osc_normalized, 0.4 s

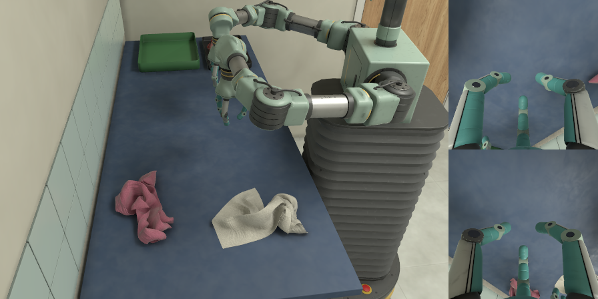R 548 -169 160, 0 -1 -100, -64 77 -1, 48, tips 0 -32 146, 28 16 146, -28 16 146. L 502 80 160, 0 0 -100, 26 96 0, 48, tips 0 32 146, 28 -16 146, -28 -16 147. Base. Camera 458 1198 874, 4 -79 -61, -100 -6 0

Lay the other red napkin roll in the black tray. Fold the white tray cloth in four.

[0.001, 0.004, 0.000, 0.000, 0.000, 0.000, 0.32, 0.000, 0.000, 0.000, 0.000, 0.000, 0.000, 0.000, 0.000, 0.000, 0.001, 0.004, -0.001, -0.003, 0.000, 0.000, 0.32, 0.000, 0.000, 0.000, 0.000, 0.000, 0.000, 0.000, 0.000, 0.000, -0.153, 0.594, 0.044]
